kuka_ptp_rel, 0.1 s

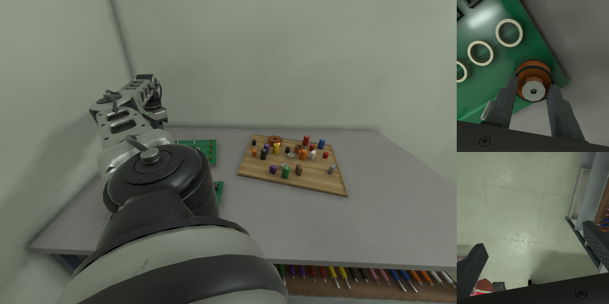R joints 158 36 -122 91 -39 105 -134, 353 -196 374, 0 0 -100, 0 100 0, 110. L joints 97 113 -89 35 -98 92 132, -2 790 55, 0 0 -100, -49 87 0, 34. Torso joints 313. Base. Head 72 33. Camera 68 85 405, 26 79 -55, 95 -31 0

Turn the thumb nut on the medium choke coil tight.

L: PTP_REL {A1 0.23, A2 0.43, A3 0.19, A4 0.87, A5 -0.41, A6 0.24, A7 3.44}
